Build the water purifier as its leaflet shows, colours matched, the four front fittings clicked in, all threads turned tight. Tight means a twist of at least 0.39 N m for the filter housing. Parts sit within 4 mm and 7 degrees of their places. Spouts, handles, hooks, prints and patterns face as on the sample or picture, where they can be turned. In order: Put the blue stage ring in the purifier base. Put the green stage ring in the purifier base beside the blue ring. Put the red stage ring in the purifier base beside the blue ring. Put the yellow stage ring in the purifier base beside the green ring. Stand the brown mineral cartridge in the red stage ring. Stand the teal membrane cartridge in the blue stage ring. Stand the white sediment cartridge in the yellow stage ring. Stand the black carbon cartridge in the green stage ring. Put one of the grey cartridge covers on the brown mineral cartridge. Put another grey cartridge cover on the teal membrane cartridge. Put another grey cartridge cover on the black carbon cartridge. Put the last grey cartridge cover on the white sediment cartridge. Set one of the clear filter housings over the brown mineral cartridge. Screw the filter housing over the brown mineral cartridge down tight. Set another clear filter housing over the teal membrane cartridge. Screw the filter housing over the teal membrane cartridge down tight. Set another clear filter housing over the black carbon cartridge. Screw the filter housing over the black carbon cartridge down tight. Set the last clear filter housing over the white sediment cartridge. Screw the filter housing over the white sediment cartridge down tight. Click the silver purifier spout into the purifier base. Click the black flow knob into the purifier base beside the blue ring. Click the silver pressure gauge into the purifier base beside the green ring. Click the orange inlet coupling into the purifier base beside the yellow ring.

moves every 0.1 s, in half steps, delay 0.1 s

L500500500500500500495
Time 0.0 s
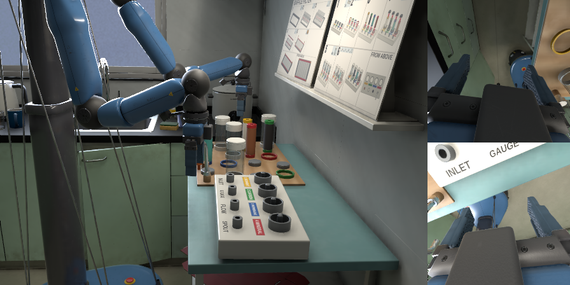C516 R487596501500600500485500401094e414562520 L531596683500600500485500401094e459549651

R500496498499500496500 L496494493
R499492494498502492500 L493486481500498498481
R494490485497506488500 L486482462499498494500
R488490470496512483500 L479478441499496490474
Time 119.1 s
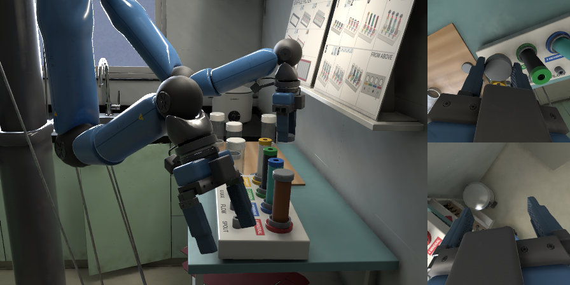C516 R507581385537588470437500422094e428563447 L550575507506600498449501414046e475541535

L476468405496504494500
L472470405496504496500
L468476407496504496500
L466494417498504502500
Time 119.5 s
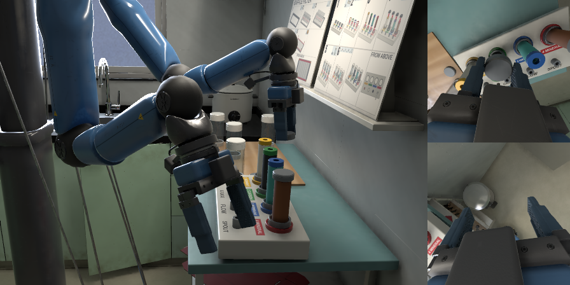C516 R507581385537588470437500422094e428563447 L545567485511599494447501415046e474539525

L466514433502504510500
L475528459506504514500
L488532482508502514500
L494528496506500510500
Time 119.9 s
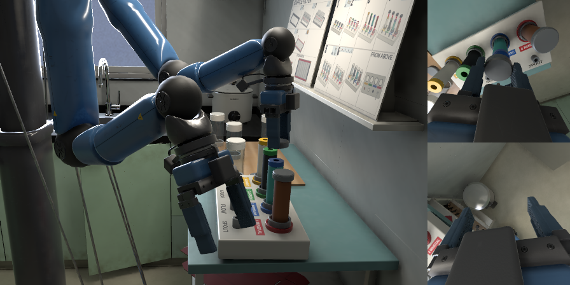C516 R507581385537588470437500422094e428563447 L538570470506600496444500417046e473535517

L498520500504500506500
L498510502
hold
hold
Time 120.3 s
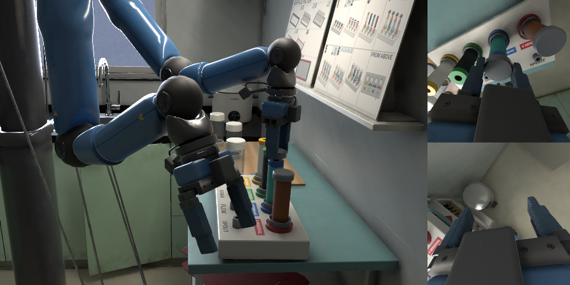C516 R507581385537588470437500422094e428563447 L538574470500600500444500417046e474533516

L500500500
hold
L502504502
L502508502
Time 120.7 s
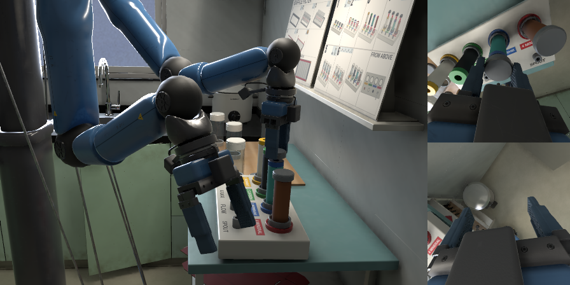C516 R507581385537588470437500422094e428563447 L537574470500600500444500417046e474533516

L500510502
L500510500
L500508500
L500508500
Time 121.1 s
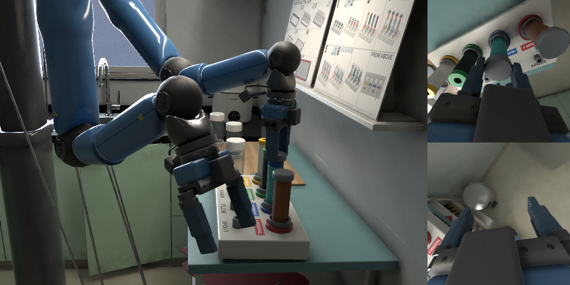C516 R507581385537588470437500422094e428563447 L538577470500600500444500417046e474533516

L498510500
L498508500
L500508500
L500508502
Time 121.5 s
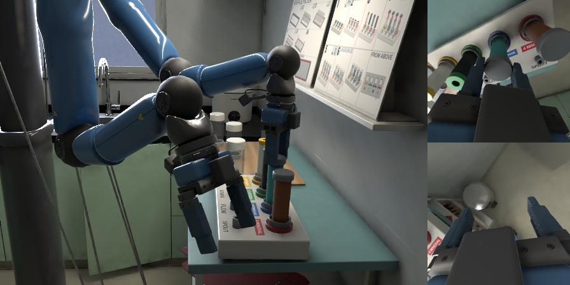C516 R507581385537588470437500422094e428563447 L538578470500600500444500417046e474534516

L500506502
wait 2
L500502500500500500510
L500502500500500500507
hold
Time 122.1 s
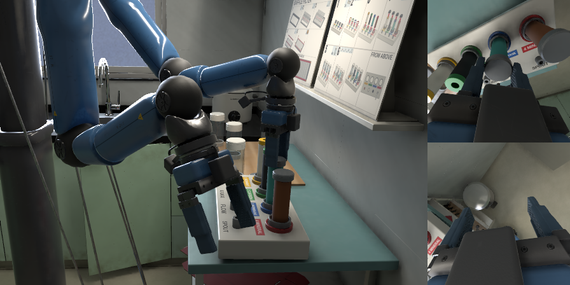C516 R507581385537588470437500422094e428563447 L538580470500600500444500417046e474534517

hold
hold
hold
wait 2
L498482500
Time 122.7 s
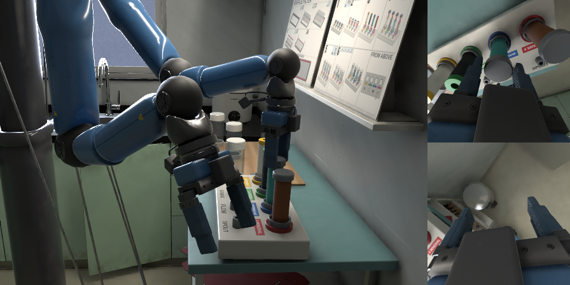C516 R507581385537588470437500422094e428563447 L538580470500600500444500417053e474534517

L498466502500500498500
L498458508494502490500
L494458518488502482500
L485462540483500476500
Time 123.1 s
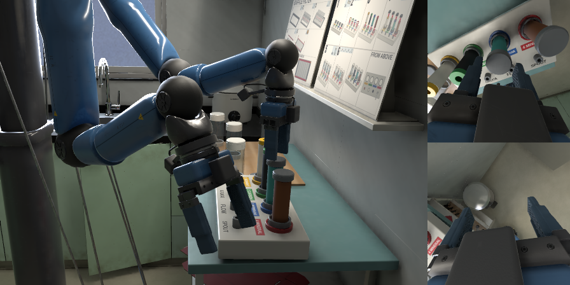C516 R507581385537588470437500422094e428563447 L538574471503600498444500417053e473535517

L474472563483502474500
L464488581487502478500
L458504593494502484500
L454512595498502490500
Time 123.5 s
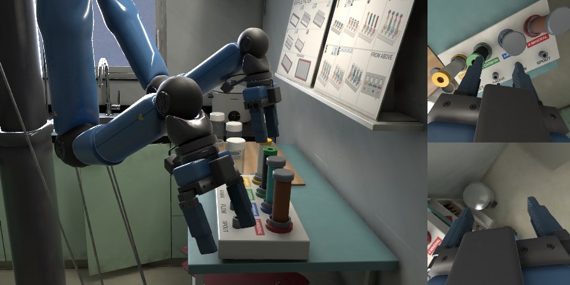C516 R507581385537588470437500422094e428563447 L532568483521597486443501418053e461549529

L454516595500502492500
L456516595502502492500
L455516597502502494500
L455516599502502494500
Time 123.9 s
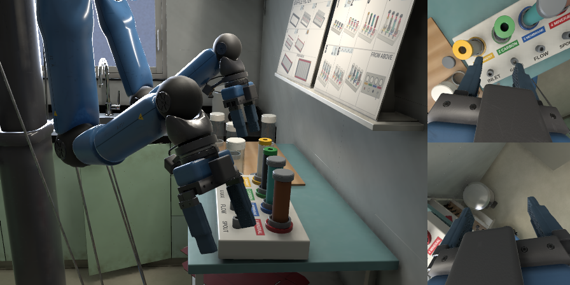C516 R507581385537588470437500422094e428563447 L523571504528595484442504419053e446558543

L455516597502502494500
L453516597504502498500
L453516597506502500500
L454516595504502502500
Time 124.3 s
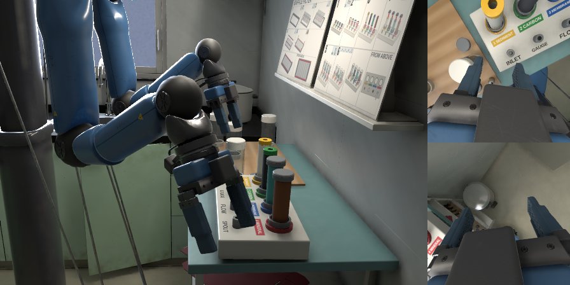C516 R507581385537588470437500422094e428563447 L512574526532594485441507420053e429563553

L454518595504502504500
L454530593504502506500
L456544585502502510500
L464566567500502512500
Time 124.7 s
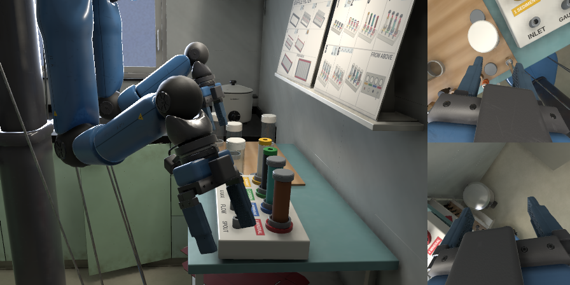C516 R507581385537588470437500422094e428563447 L502579547529595487439508421053e416563556

L475588545498502514500
L487600522498502510500
L496598506500500504500
L500582500
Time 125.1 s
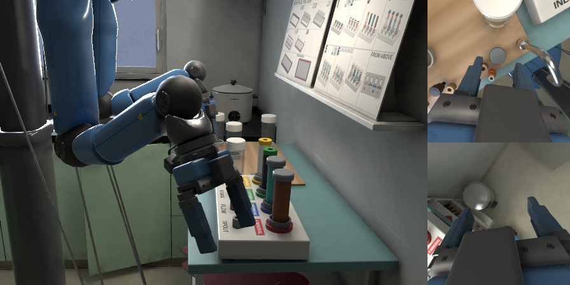C516 R507581385537588470437500422094e428563447 L496596558521597485437501422053e408562554

L500562500
L498542500500500502500
L498526500
L500512500500500502500
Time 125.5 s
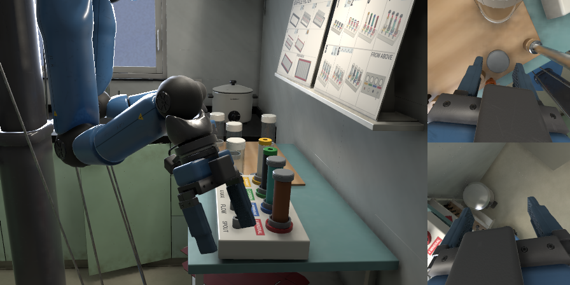C516 R507581385537588470437500422094e428563447 L496611558520597485437501422053e406562553

hold
hold
hold
L500512500
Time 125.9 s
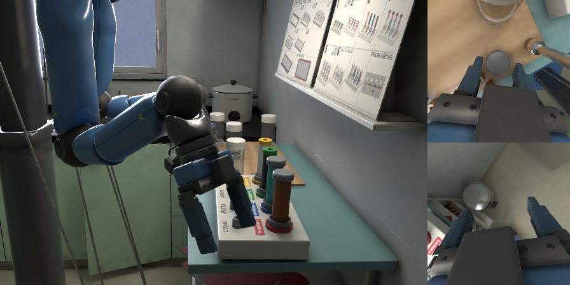C516 R507581385537588470437500422094e428563447 L496613558519597485437500422053e406562553

L500526500
L498530500
L500526500
L500516500
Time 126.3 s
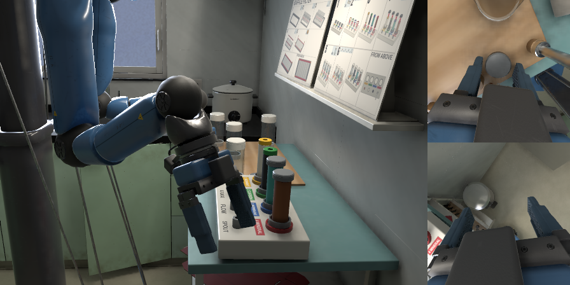C516 R507581385537588470437500422094e428563447 L496617558519597485437500422053e406562553

hold
hold
L498500500500500500489
hold
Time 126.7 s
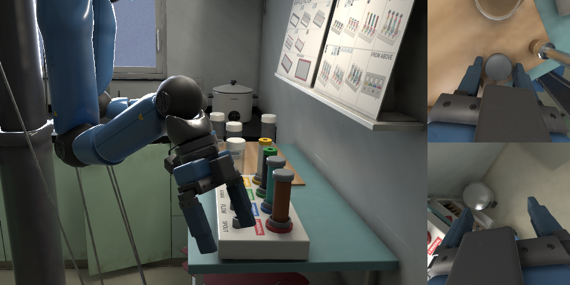C516 R507581385537588470437500422094e428563447 L496619558519597485437500422053e406562553

hold
hold
hold
hold
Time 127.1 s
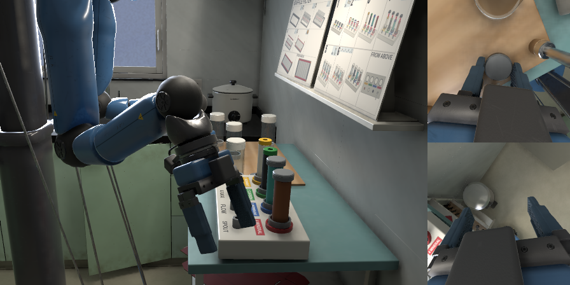C516 R507581385537588470437500422094e428563447 L496619558519597485437500422046e406562553

hold
L500498500500500500495
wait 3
L500484500
L500464500
L502440500500500498500
